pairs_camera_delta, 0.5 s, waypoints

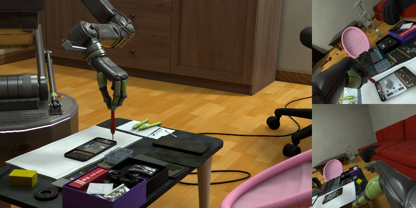R -567 -84 1221, 84 45 30, 31 6 -95, 96, tips 15 -12 123, 21 106 124, 4 106 125, -13 107 122, -28 104 102. L -126 3 1401, 1 98 18, -88 -8 47, 0, tips 13 -41 124, 25 -57 126, 6 -51 124, -11 -43 56, -22 -42 51. Camera 796, 2 -96 -28

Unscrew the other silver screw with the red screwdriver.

R: position x=+0 y=+0 z=+0 | L: position x=-2 y=+0 z=-2 rotation rx=+0.7 ry=-29.3 rz=-9.0 thumb thumb_x=+2 thumb_y=-9 thumb_z=-3 index index_x=-2 index_y=+9 index_z=-3 middle middle_x=-1 middle_y=+1 middle_z=-1 ring ring_x=+0 ring_y=+0 ring_z=+0 little little_x=+0 little_y=+0 little_z=+0
